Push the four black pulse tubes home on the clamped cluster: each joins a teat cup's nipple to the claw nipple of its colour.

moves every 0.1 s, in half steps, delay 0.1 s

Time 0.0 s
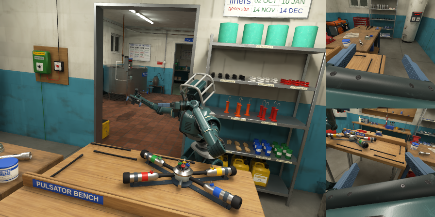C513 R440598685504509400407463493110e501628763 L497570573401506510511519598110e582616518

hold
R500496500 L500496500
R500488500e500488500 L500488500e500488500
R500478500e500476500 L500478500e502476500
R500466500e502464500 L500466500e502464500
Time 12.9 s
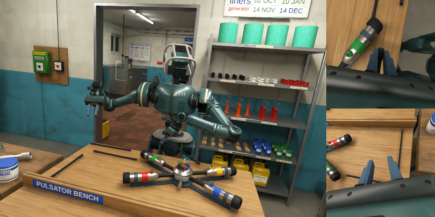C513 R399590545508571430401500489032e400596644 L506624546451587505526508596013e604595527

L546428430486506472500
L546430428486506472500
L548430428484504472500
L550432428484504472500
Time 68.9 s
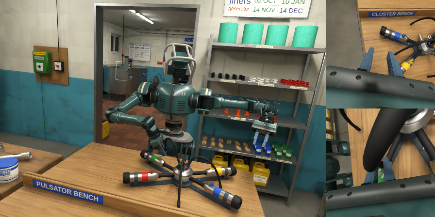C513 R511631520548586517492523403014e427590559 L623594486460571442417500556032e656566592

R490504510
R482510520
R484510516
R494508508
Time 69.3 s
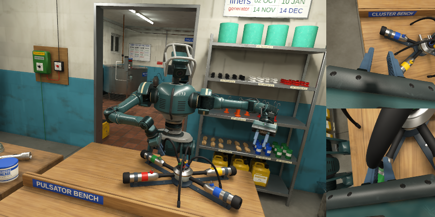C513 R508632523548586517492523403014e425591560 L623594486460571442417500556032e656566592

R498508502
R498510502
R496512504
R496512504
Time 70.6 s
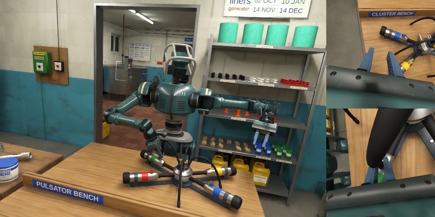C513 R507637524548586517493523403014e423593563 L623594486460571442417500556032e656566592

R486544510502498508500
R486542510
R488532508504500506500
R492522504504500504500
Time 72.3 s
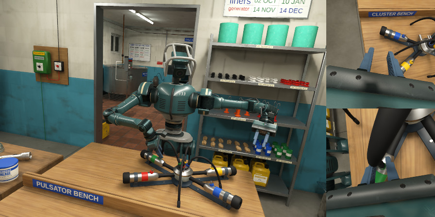C513 R507636524548586517493524403024e423593563 L623594486460571442417500556032e656566591

R434468502500504502500 L440528478500512498500
R418462504498510504500 L424532474500518498500
R414460508496520510500 L414536470498524496500
R416464512494530512500 L410540468498526496500
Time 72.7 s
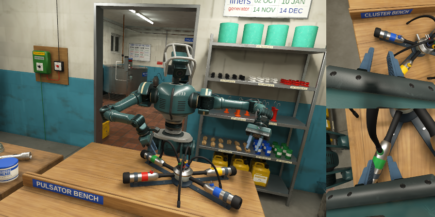C513 R495630524548587515489523403032e415589568 L611599481456571445422501563032e656565584

R418468514492534514500 L408540466496526496500
R418470516490536512500 L408540468496526498500
R418470516490536510500 L406540468496526498500
R420472518490536508500 L408540468494526498500
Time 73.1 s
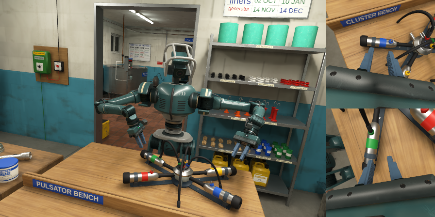C513 R477623527541591499465515408032e403582581 L592608474448571453436504577032e652565569

R420472518490536508500 L408540466494526500500
R418472518490536506500 L408540466494526500500e456508424
R418472518488536504500 L408540468494526500500
R418472520486536502500 L408538466492526502500
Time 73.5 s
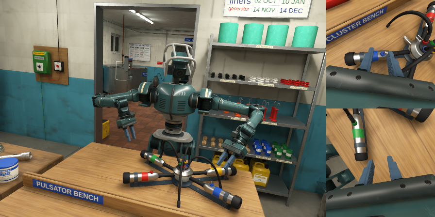C513 R460617530534592482441506420032e394577597 L572616467441570461452508587032e644568552

R420472520486534502500 L410540468492524502500
R420470518486534500500 L410540466490524502500
R418470518486536498500 L410542468490524504500
R418472518486534496500 L412544470490524504500
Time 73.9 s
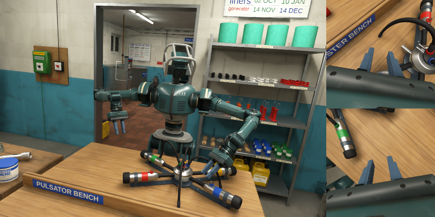C513 R443610534526590464422497437032e390571617 L553625460433568469469513594032e631573538

R420472518484534496500 L420546472492522504500
R420472518482534494500 L432548476492518504500
R420472520482532492500 L448548482494510502500
R422472520482530490500 L462544488496504500500
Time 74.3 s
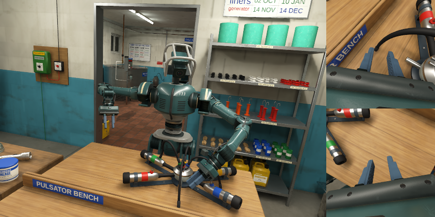C513 R425604538518584448409494460032e391563637 L536634453427564476484518597032e616583528

R424472518482530490500e526480568 L474534490
R428474516482528492500 L484528494500500500500
R436478512484522492500 L492514496
R444482512488516494500 L498506500
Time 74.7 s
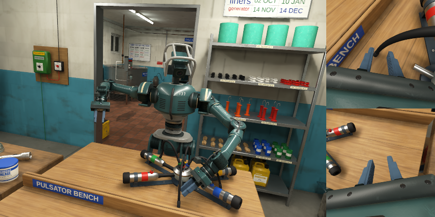C513 R409598541510575435402497481032e397558652 L530642451426564477486519597032e608588526

R456484510494508496500 L500500500
R468488508498504498500
R484494504
hold
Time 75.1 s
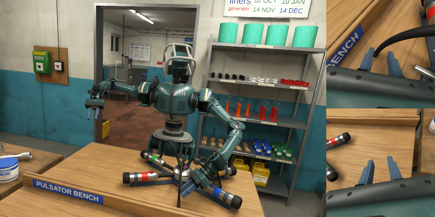C513 R399595543508571430401500489032e399556657 L529643451426564477486519597032e608588526

hold
R500500500
L500502498
L498516490494498494500
L496532484490498490500
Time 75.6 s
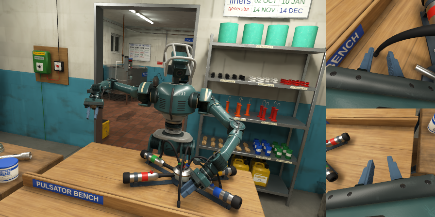C513 R399595544507571430401500489032e399556657 L529643451427564476486520597032e608588526

L488540482490498490500
L484540484492498490500
L482530488
L486520492
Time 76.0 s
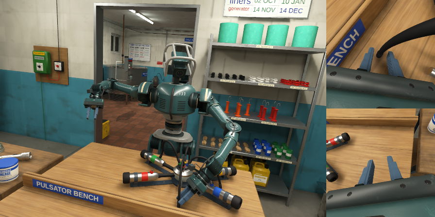C513 R399595544507571430401500489032e399556657 L527651447432567471486527595032e602590524

L492512496
hold
hold
L500502500498500500468
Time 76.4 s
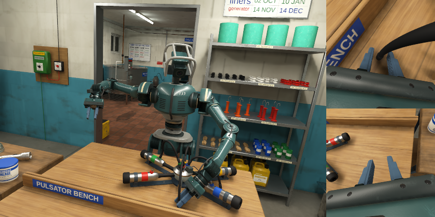C513 R399595544507571430401500489032e399556657 L525653447432567471486527595032e599592524

hold
L500502500500500500500
hold
hold
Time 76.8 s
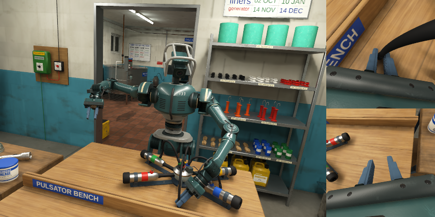C513 R399595544507571430401500489032e399556657 L525653447432567471486527595014e599592524

hold
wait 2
L498480502
L496458506500502500500
L490444514500510496500
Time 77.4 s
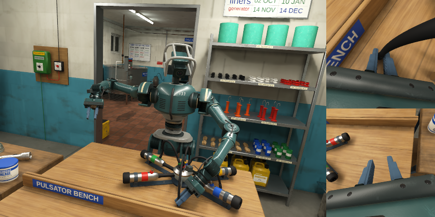C513 R399595544507571430401500489032e399556657 L525650447432567471486527595014e599591524

L482442524502520494500e506460490
L476446528502528494500e494462488
L476454532502534494500
L472460536502538494500
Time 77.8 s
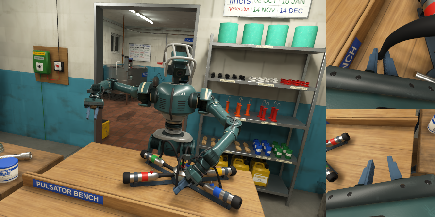C513 R399595544507571430401500489032e399556657 L521639452431570482502527596014e601583522

L470464538502538496500
L468468540502536498500
L470470540502536500500
L470472540502536502500
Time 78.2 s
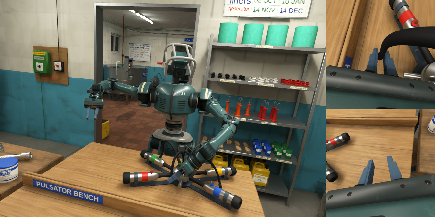C513 R399595544507571430401500489032e399556657 L515632460431572502529525592014e596580520

L466476542504538506500
L466480544504536506500
L466482546502536508500
L466484546502536510500
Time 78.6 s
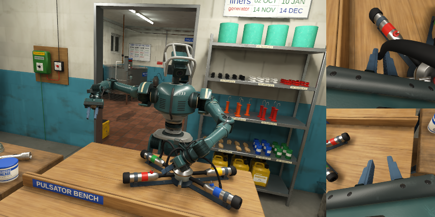C513 R399595544507571430401500489032e399556657 L508627469432570522551525582014e589580518

L466490546504534512500
L464494546504532514500
L466498546502532516500
L468502542502530516500
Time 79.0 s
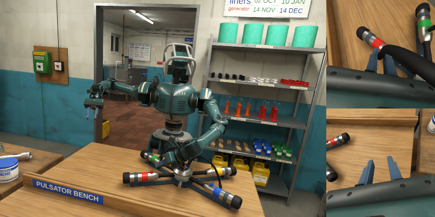C513 R399595544507571430401500489032e399556657 L500625479433563540568529568014e580581518

L472508538504526514500
L476514532504518510500
L482516524502510506500
L492514514
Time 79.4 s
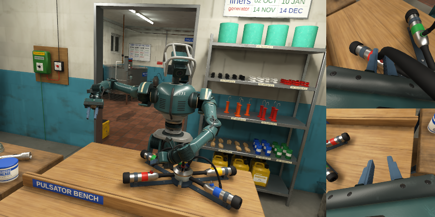C513 R399595544507571430401500489032e399556657 L495627486436556552575534556014e571584519

L496512506
L500506500500500500500
L500502500
hold
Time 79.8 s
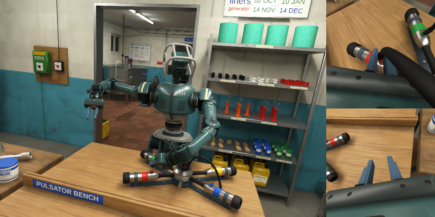C513 R399595544507571430401500489032e399556657 L494629487436556553576534556014e570586520

hold
L510502502
L516504506
L516508504
L510508502
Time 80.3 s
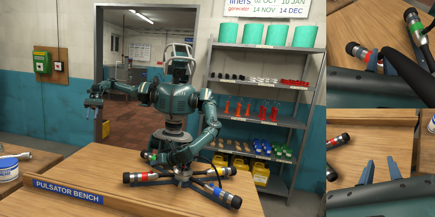C513 R399595544507571430401500489032e399556657 L495629488436556553576534555014e573586520

L502508500
L498508500
L498510500
L496510500
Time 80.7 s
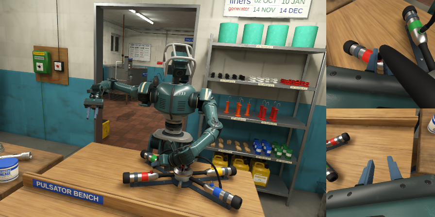C513 R399595544507571430401500489032e399556657 L496631488436556553576534556014e574587520

L496512500498500500500
L494512498
L494516498
L494518498
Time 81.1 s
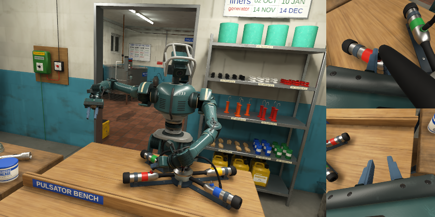C513 R399595544507571430401500489032e399556657 L496633488436556553576535555014e572588520

L494518498498498498500
hold
hold
hold
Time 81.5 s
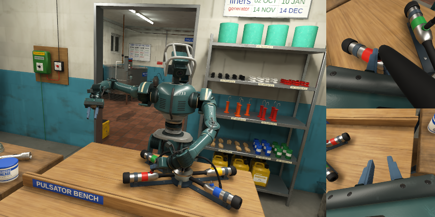C513 R399595544507571430401500489032e399556657 L495635488436556552575535555014e571588521

L492524498
L488536496
L486542496496498496500
L486542496494498494500
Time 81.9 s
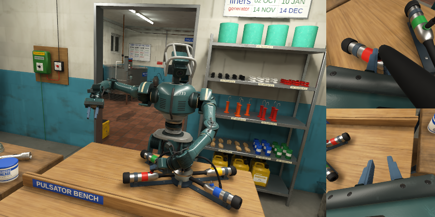C513 R399594544507571430401500489032e399556657 L495636488435555553575535555014e568589521

hold
hold
L490532496498498496500
L494520498500498498500
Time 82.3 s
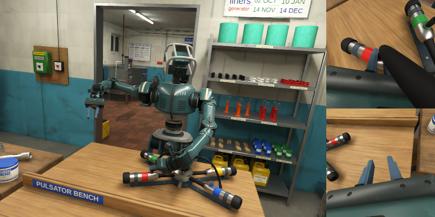C513 R399594545507571430401499489032e399556657 L495636488436556552576535555014e566589521

L498508498502498500500
L502498500
L502496500502500500500
hold
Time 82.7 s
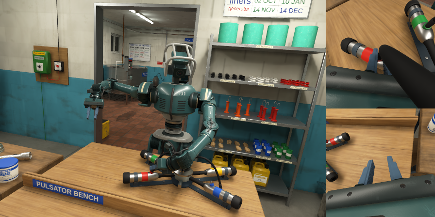C513 R399595544507571430401500489032e399556657 L495636488436556553576535555014e569589521

hold
hold
L502496500500500502510
hold
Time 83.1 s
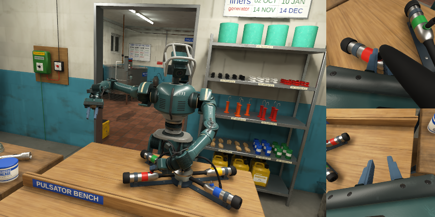C513 R399595544507571430401500489032e399556657 L495636488436556553576534555014e569589521

L502498500500500500500
hold
L502500498
L518496490
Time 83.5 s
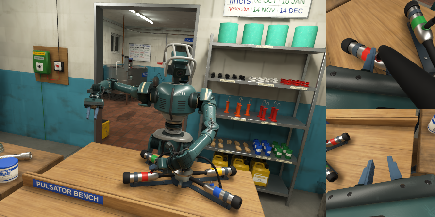C513 R399595544507571430401500489032e399556657 L495635488436555553576535555024e570589521

L538490476500500500508
L554476460500498498500
L560458452502496496500
L552438450504490492500
